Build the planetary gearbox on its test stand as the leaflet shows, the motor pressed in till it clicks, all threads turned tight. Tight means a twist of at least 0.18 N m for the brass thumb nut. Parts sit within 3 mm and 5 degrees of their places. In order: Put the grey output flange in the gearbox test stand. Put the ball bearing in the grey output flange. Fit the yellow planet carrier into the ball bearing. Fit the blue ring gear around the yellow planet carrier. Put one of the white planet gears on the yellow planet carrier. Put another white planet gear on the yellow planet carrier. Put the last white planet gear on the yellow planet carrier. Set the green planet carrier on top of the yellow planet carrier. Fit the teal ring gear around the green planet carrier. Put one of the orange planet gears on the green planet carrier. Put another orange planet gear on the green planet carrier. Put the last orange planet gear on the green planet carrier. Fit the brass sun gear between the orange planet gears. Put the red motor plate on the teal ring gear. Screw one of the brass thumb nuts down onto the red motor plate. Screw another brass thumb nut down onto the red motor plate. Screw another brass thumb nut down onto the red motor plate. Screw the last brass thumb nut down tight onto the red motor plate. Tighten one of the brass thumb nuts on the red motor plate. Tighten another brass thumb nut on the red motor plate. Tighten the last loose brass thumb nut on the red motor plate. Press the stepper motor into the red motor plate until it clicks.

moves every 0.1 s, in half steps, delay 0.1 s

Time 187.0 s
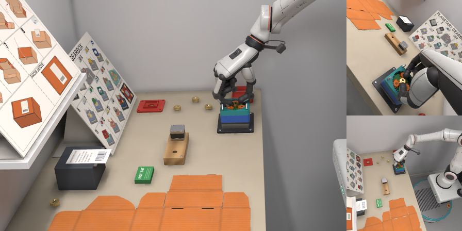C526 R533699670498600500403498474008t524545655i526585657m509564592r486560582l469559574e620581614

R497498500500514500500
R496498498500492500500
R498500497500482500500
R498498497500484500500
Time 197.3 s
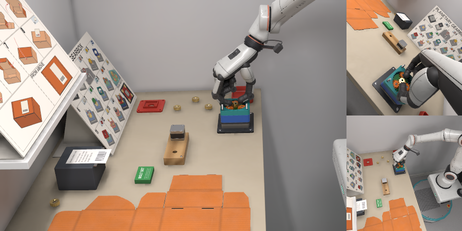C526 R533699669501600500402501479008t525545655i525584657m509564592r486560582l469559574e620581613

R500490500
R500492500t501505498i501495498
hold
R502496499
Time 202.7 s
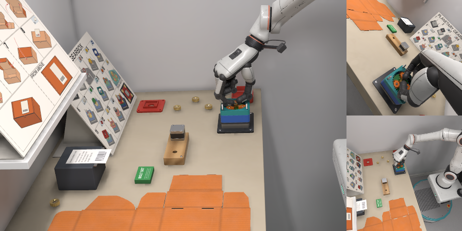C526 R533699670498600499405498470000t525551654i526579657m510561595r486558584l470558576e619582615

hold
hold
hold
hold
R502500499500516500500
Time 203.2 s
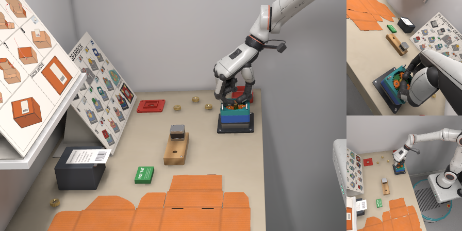C526 R533699670498600499405498470000t525551655i526578657m510562592r486560582l469559574e619582615

R502500499500530500500
R502498499501536502500
R502498499501538502500
R502498499501538502500
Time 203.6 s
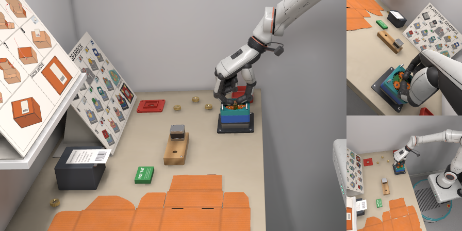C526 R533699670498600500400498492000t525551655i526578657m510562592r486560582l469559574e622581611

R502498499501536502500
R502498499502536499500
R504500499502538499500
R502498499502536499500
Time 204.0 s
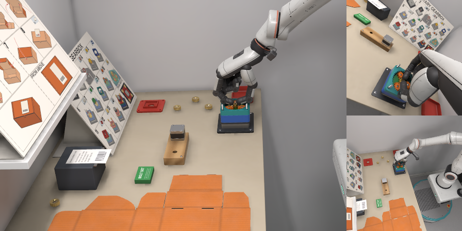C526 R534699670498600500402498520000t525551655i526578657m510562592r486560582l469559574e626580605

R502498499503536500500
R502500499503534500500
R502498499501530502500
R500498500500522500500
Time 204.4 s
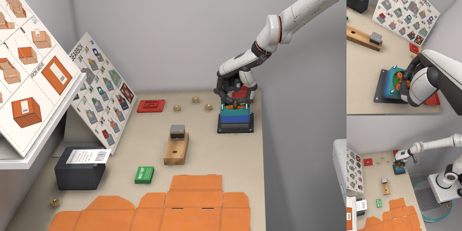C526 R534699670498600501411498545000t525551655i526578657m510562592r486560582l469559574e630579600

R500498500502510499500
hold
hold
hold
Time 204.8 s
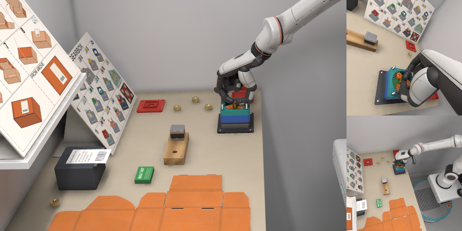C526 R534699670498600501414498551000t525551655i526578657m510562592r486560582l469559574e631579599

hold
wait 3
R500500500500492500500
R498500501500484500500
R498498501500482500500
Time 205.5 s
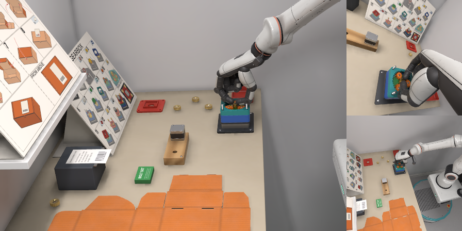C526 R534699670498600501413498549000t525551655i526578657m510562592r486560582l469559574e631579599

R497498502500484500500
R498498501498490501500
R501500502498496501500t500504498m500501500r500501499
hold
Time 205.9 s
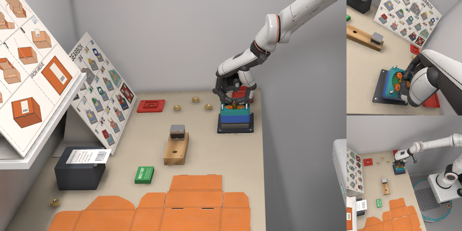C526 R533699670498600501408498539000t525551655i526578657m510562592r486560582l469559574e629579601

hold
hold
R500498500500488500500
R500498500500476500500
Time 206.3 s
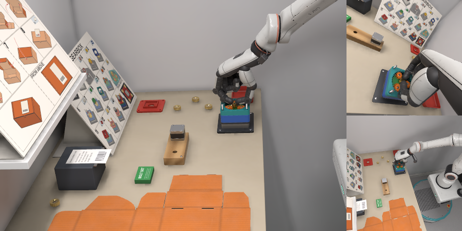C526 R533699670498600501408498538000t525551655i526578657m510563592r486560582l469559574e629579601

R498498501500470500500
R498500501500472500500
R500500500498482501500
R500498500498494501500
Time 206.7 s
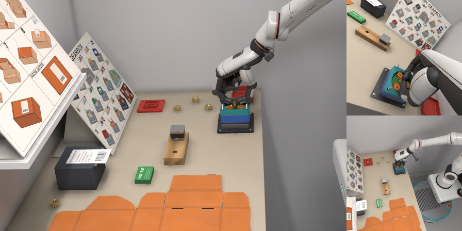C526 R533699671498600501402498519000t524551655i526578657m510563592r486560582l469559574e626579604

hold
hold
hold
R502498499t500503498i501497499
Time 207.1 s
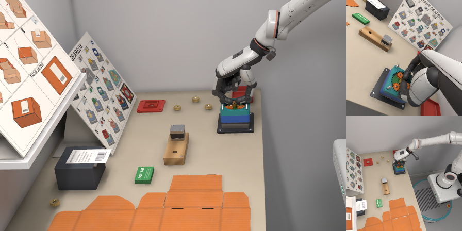C526 R533699671497600500401497517000t524551655i526578657m510563592r486560582l469559574e626580605

Rt500501500i500499500
Rt500499500i500501500
Rt500498500
Rt500497500i500503500
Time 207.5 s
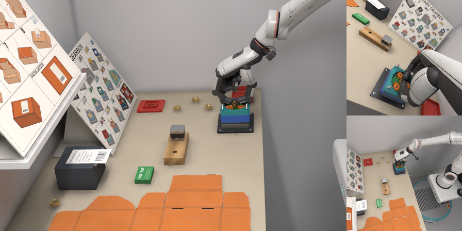C526 R533699670497600500401497517000t524551655i526579657m510563592r486560582l469559574e626580605

Rt500494500i499508500m500498504r500498503l500499502
Rt500491500i498512499m500498506r500497505l499500504
Rt500494500m499500509r500496506l501497507
Ri499505500m499500509r500499508l501499504
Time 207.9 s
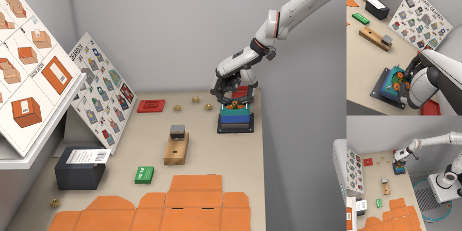C526 R533699670497600500401497517010t524543655i525589656m510561597r486558585l468558577e626580605

Rl501500502
R502496499m500500503r500501505l500500502
R502488499m500501502
R500476500
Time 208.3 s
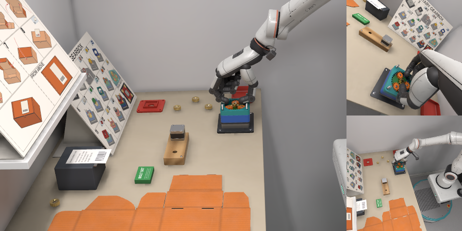C526 R533698670498600500401497517014t524542655i524592657m509561604r486557593l469557582e626580605

R494462505l501499502
R483456510t500497500i500502500m500500501
R463466521t499491500i499508500
R446482531499498498500t499490502i499510502l500500501
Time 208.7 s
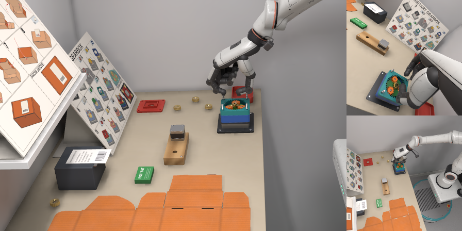C526 R530690672497600501401497517016t524540655i524593657m509562605r486557594l470556584e628579603

R424492545
R405496554501498502500i499503501
R392498559501496502500
R389500562
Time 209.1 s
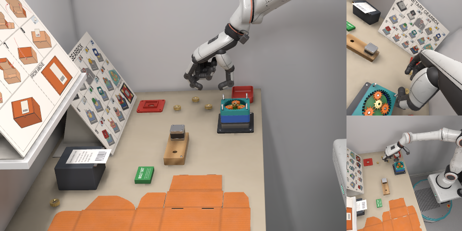C526 R513689682499600500401499515029t523531657i523602658m509562606r486557594l469556584e616582614

R386506564502498503500
R387512566502498503500
R388520565501496504500
R390528563
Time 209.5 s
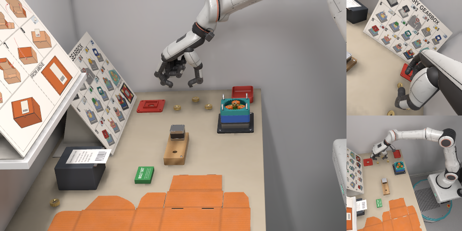C526 R488691696500600499401501512029t523531657i523602658m509562606r486557594l469556584e597592630

R399532556502498506500
R414532545
R437530536
R457526525504500505500
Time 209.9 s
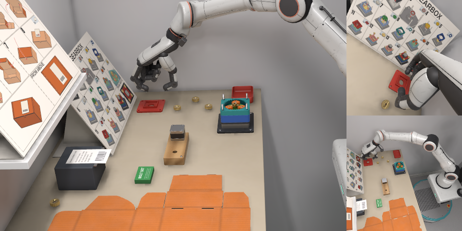C526 R467699707500600499401500511029t523531657i523602658m509562606r486557594l469556584e580611643

R474518515
R489510506
R498502501
hold
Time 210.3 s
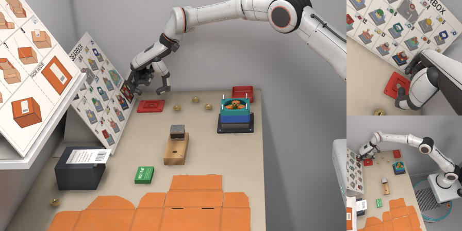C526 R462703710499600500401499510029t523531657i523602658m509562606r486557594l469556584e575619647

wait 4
R502496499
hold
hold
hold
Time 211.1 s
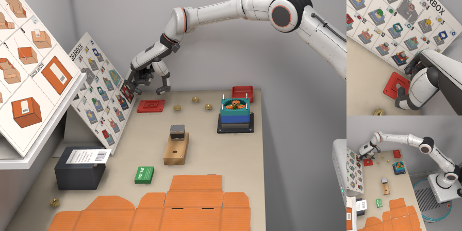C526 R462703711498600500401498511029t523531657i523602658m509562606r486557594l469556584e575619647

R502506499
R502516499
R502528499
R502532499501498502500
R503534498
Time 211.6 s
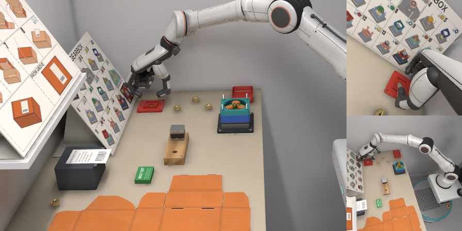C526 R462706711498600500401498511029t523531657i523602658m509562606r486557594l469556584e574620647

R503530498
R502520499
R500512497
hold
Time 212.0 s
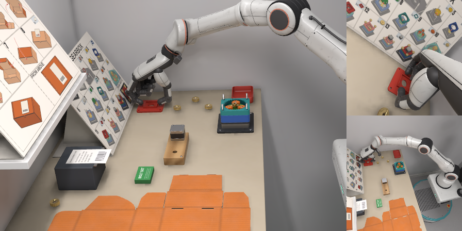C526 R462713711498600500400498510029t523531657i523602658m509562606r486557594l469556584e574622648

hold
R502496499
Rt500502498i501498498
Rt500505498i501492498
Ri501496498
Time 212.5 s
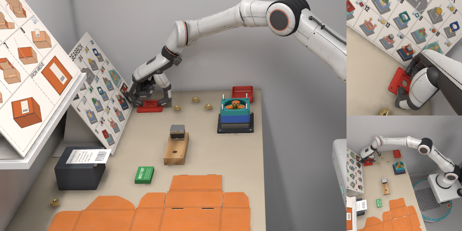C526 R462714710498600500401498510029t523532656i523602658m509562606r486557594l469556584e574622648

Ri500496499
Rt500500501m500500499
Rt500501500i501495499m500500497r500500497l501500498
Rt501504498i501493498m500499495r500500496l501500496
Rt501506497i501493498m500500495r500500496
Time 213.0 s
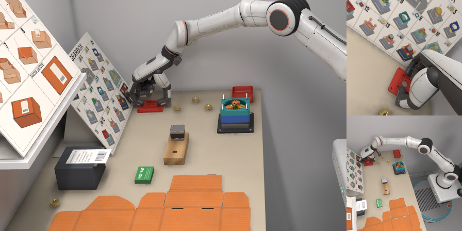C526 R462714710498600500401498510024t523534656i524597657m509562604r486557592l470556583e574622648

Rt501507497i501492498m500500495r500500496l500501496
Rt500508497m500500496r500501496
Rt500509497m500501496l500501497
Rt500510497i501491497m500501497r500501497
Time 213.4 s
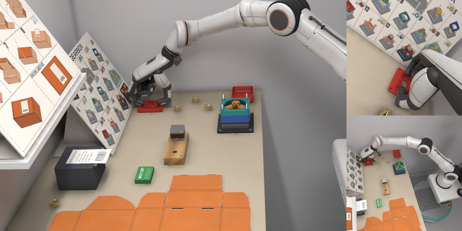C526 R462714710498600500401498510025t524533655i524596657m509562597r486557587l469557579e574622648

R502492499
R503482498t501511497i502490497m500500498r499501497l501501498
R512466493
R525454483t501512496i502488495m500500498r499502498l500501498
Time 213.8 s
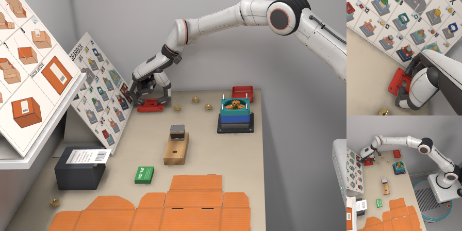C526 R463712710498600500401498510025t524533655i524596657m509563594r486558584l470558576e574621648

R542444473
R559438462t501513496i502487495m500501498r500502498l500500498
R577434452
R592434443t500514495i502486494m500501497r500501498
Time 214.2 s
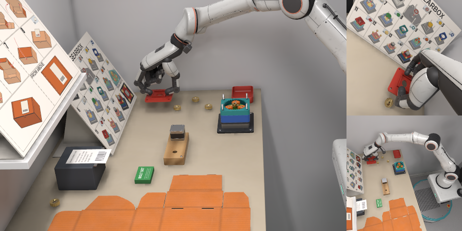C526 R473700704497600501401497510025t524533655i524596657m509563592r486560582l469558574e582608642

R602438435
R608442431r500501498l500501499
R610450429
R609460432
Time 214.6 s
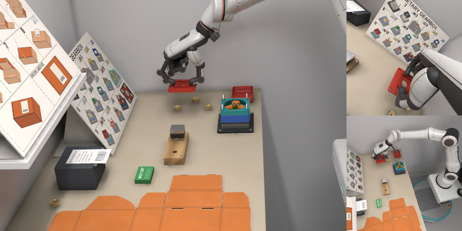C526 R495687691496600502401495510025t524533655i524596657m509564590r486561580l468559573e600590628

R609474432
R606488432
R600506437
R588518444
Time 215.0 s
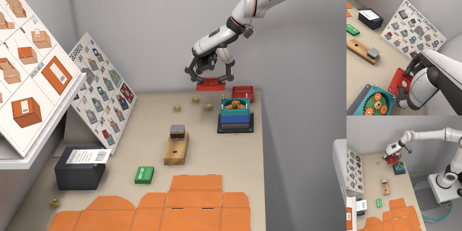C526 R518683676496600502401495510025t524533655i524596657m509564590r486561580l468559573e619581611

R570526457
R551528469
R533524480
R516516491
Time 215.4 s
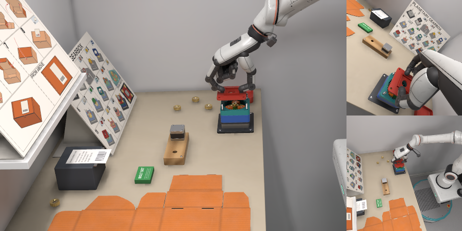C526 R532688668496600501401496510025t524533655i524596657m509564590r486561580l468559573e630579601

R505508496
hold
hold
hold
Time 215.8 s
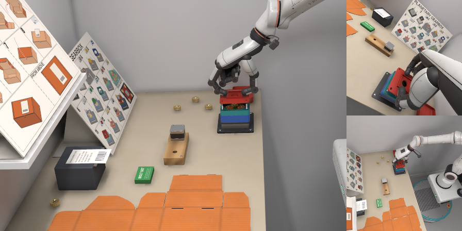C526 R533690667497600501401497510025t524533655i524596657m509564590r486561580l468559573e630579600

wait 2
R501500502
hold
R500500500
hold
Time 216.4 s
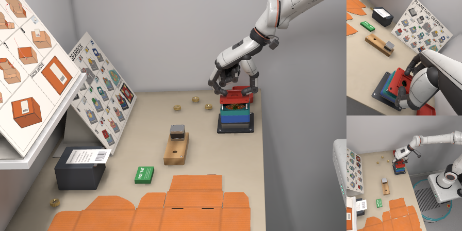C526 R533690667498600500401497510025t524533655i524596657m509564590r486561580l468559573e630579600

hold
R502500499500500503500
R503502500
R503504500
R502504499498500501500
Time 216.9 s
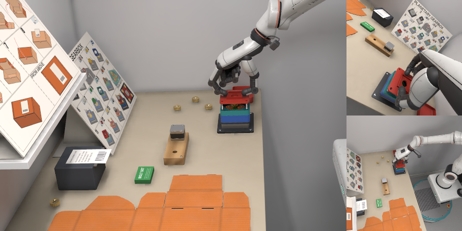C526 R533690667496600500401496510025t524533655i524596657m509564590r486561580l468559573e630579600

R499506498
R500506500
R500506500
R502504499
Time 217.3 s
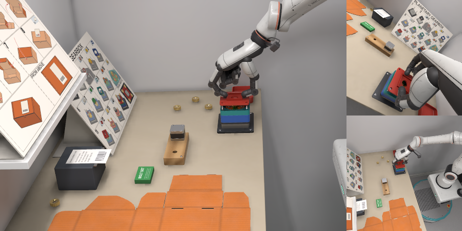C526 R533692667496600499401496510025t524533655i524596657m509564590r486561580l468559573e629579601

hold
hold
hold
R500502500
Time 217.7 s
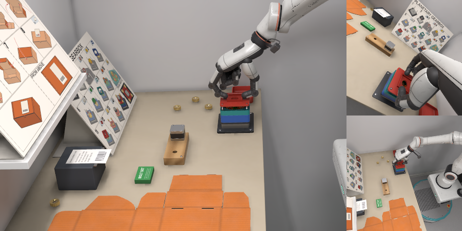C526 R533693667496600500401496510025t523533655i524596657m509564590r486561580l468559573e629579601

R500508500
R500512500
R500514500
R502510499
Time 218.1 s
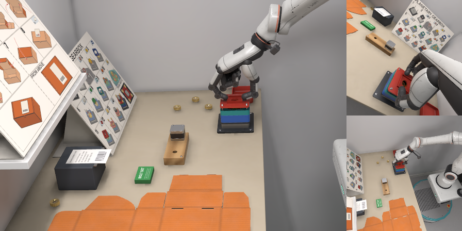C526 R533694667496600499401496510025t523533655i524596657m509564590r486561580l468559573e628579602

R502506499
hold
hold
R502500499
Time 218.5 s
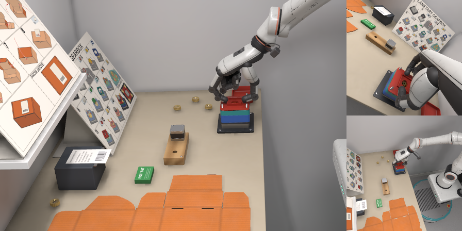C526 R533696667496600500401496510025t523533655i524596657m509564590r486561580l468559573e628579603

hold
R500500500t501511497i502489496m500500499
Rt500504499i500496499m500500499
Rt500499500i500501500m500500501
Rt500498500m500500501
Rt500497500i500503500
Rt499496502i499505500m500499502r500499502l500499502
Rt499498501i499505501m500499507r500500505l500500504
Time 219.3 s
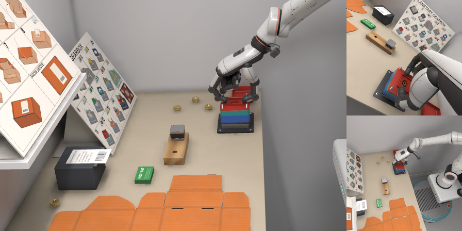C526 R533696667496600500401496510028t524532655i524598657m509564590r486561580l468559573e627579603

Rt499500501m500500508r500497508l501499505
Rt500501500m500500509r500499504l502497508
Rm500499508r500496506
Rm500499506r500497505l500499503
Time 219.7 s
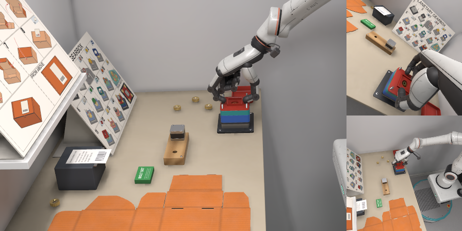C526 R533696667496600500401496510031t523530657i523602658m509563599r486559587l469558579e627579603

Rm500499504l500500503
Rr500500503
R502498499m500500501r500501502
R502490499
